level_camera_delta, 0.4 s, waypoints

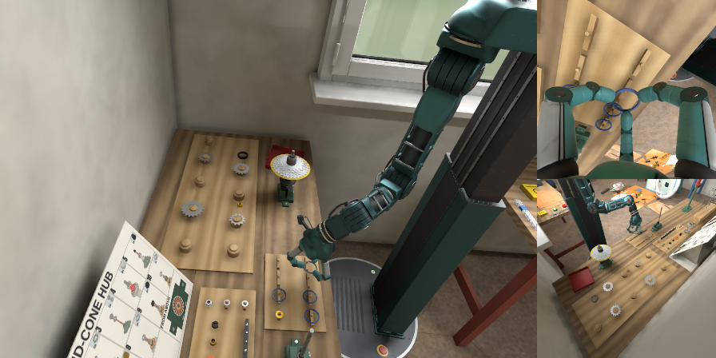R 214 850 587, 0 100 0, 100 0 -3, 36, tips 0 -26 136, 23 13 136, -23 13 136. Base. Camera 914, 7 66 75, 99 -11 0

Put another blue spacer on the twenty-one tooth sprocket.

R480417638501537499485t500505497i491495495m510494495 B500500500
